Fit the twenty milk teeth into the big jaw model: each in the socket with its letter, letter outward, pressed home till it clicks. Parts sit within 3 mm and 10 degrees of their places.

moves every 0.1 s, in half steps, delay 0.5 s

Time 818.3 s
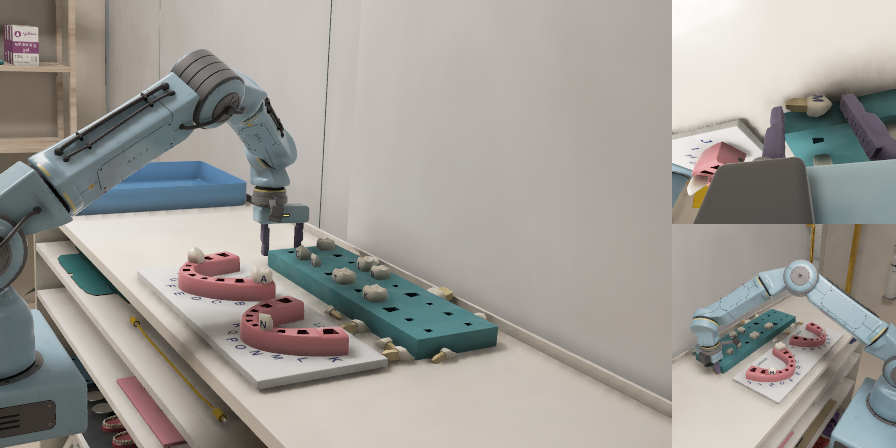C514 R471618654501600494592502540056e449533585

R500500500500502500460
R500500500500502500460
R500500500500500500460
R500500500500500500490
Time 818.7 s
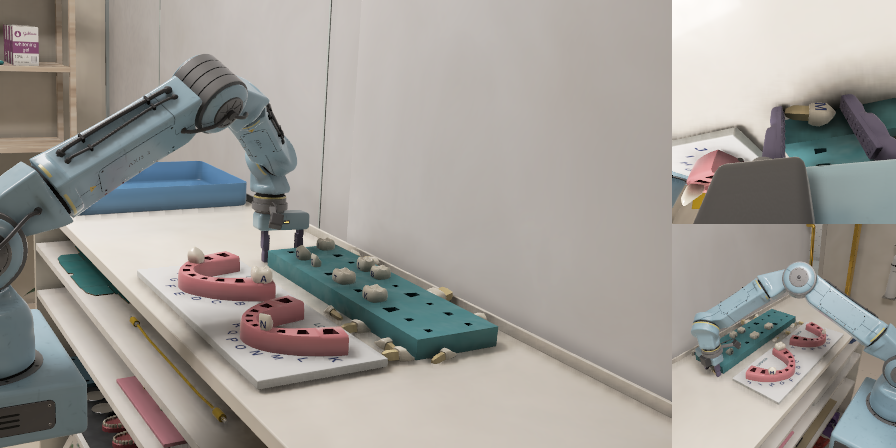C514 R471621653501600493592502540056e450535586

R500500500500500500490
R500500500500500500490
R500494500
R500484500
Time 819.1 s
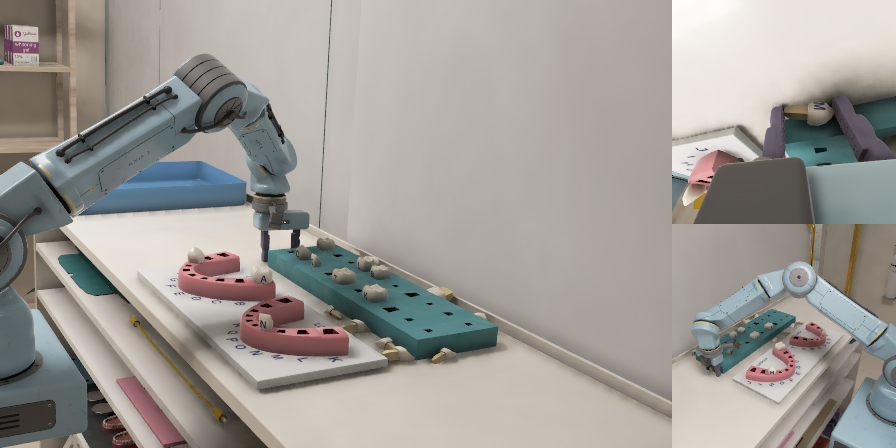C514 R471621653501600493592502539048e450535586

R500470500
R500458500
R500456500
R500464500
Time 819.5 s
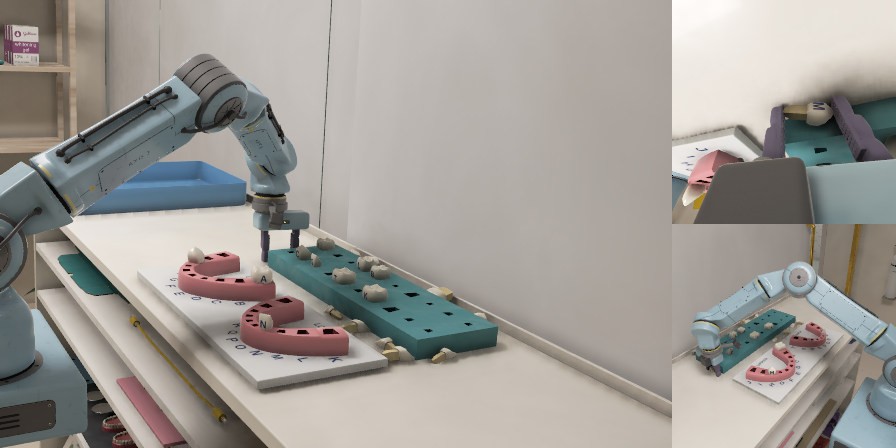C514 R471620653501600493592502539047e450535586

R500478500
hold
R501498502
hold
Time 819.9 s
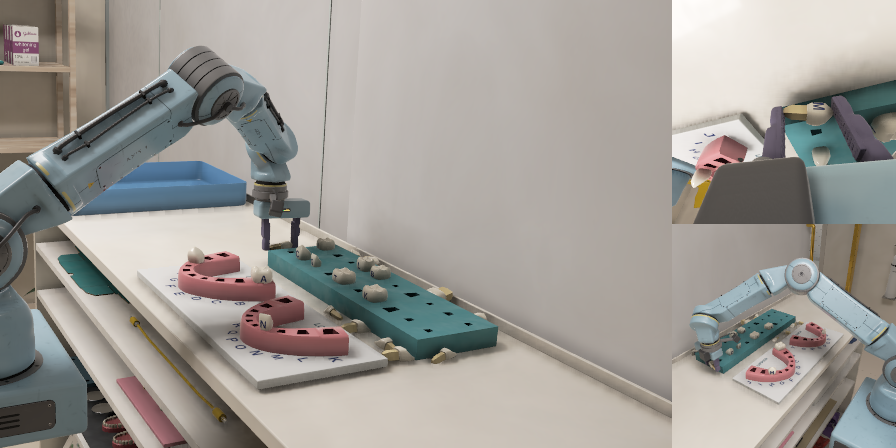C514 R471612653501600494592502539047e448531584

R500500500
hold
hold
hold
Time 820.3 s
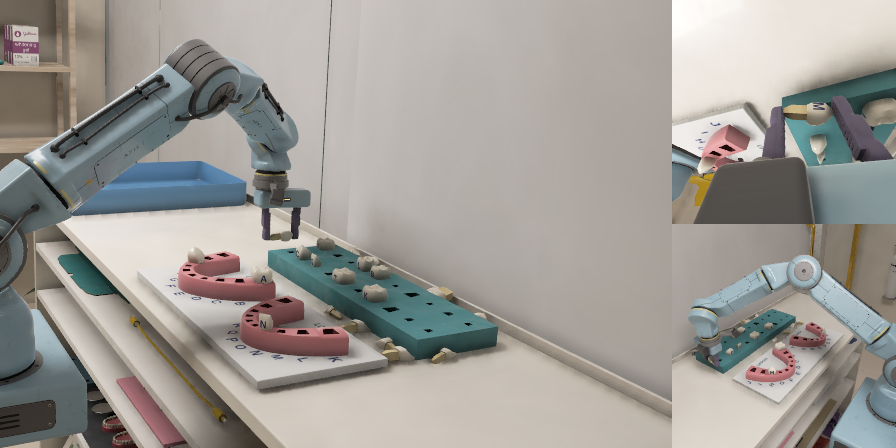C514 R471610653501600494592502539047e447529584

R509496495499516498500
R521494491500534497500
R535494486502558496500
R544498481503578495500
R551500478503588495500e511504489
R553500477503592495500
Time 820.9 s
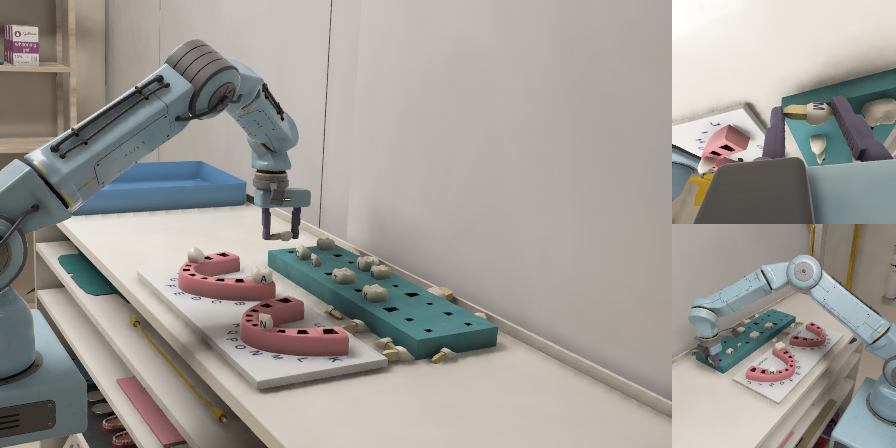C514 R472610653501600493592502538047e447530584

R553500477505594496500
R551500478503592495500
R551502478502590496500
R546504481503584498500
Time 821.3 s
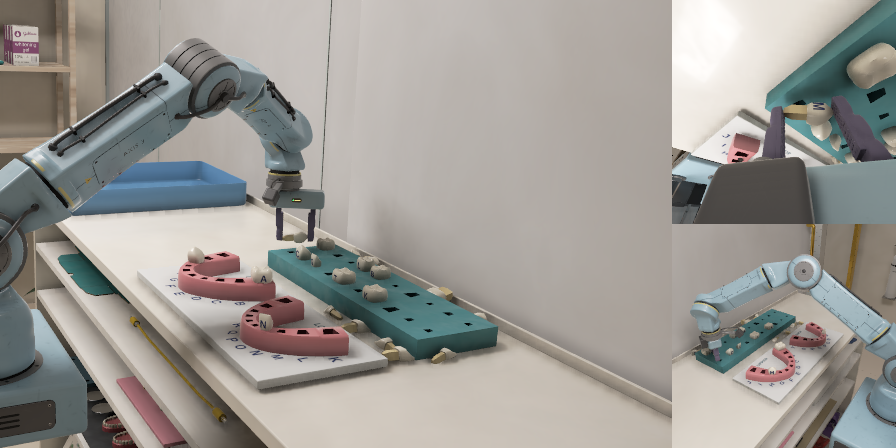C514 R481609649501600495598498483047e448529582

R538510483503570498500
R530514487502554499500
R519518492502534499500
R509518495502518499500
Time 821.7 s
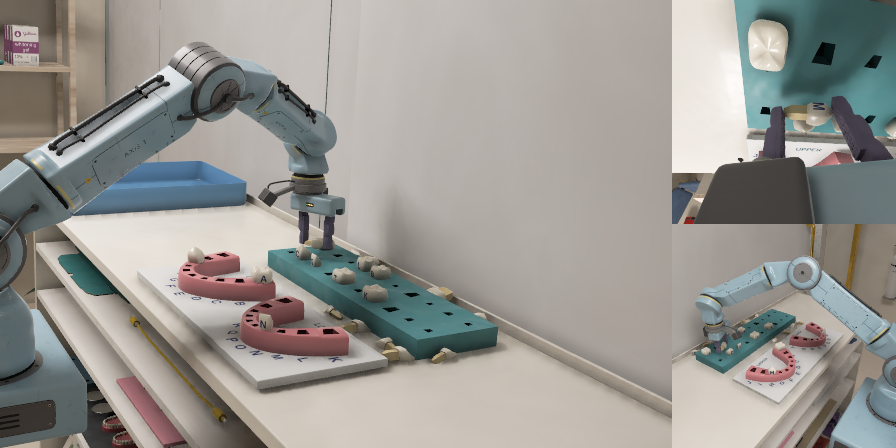C514 R492609644501600496565496424047e450530582

R503512498500506500500
hold
R500500500500500500500
hold
